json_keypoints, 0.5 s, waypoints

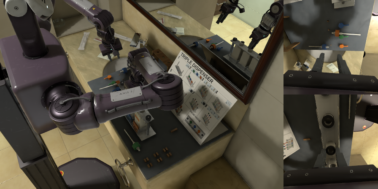R 417 4 193, 0 20 -98, -100 0 0, 25. L 440 277 230, 23 19 -95, -96 19 -20, 34. Base. Camera 31 -716 1080, 35 58 -73, 87 -50 1
{"right": {"points": [417.5, -20.6, 310.6, 439.8, 3.8, 193.0, 394.4, 3.7, 193.2]}, "left": {"points": [411.6, 254.2, 344.3, 413.6, 282.6, 224.6, 466.0, 272.1, 235.3]}, "base": [0.0, 0.0, 0.000]}

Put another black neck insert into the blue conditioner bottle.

{"right": {"points": [416.4, -19.6, 308.1, 444.4, 4.2, 190.6, 389.0, 4.1, 190.4]}, "left": {"points": [411.8, 254.1, 344.4, 413.7, 282.5, 224.7, 466.1, 271.9, 235.4]}, "base": [0.0, 0.1, 0.000]}
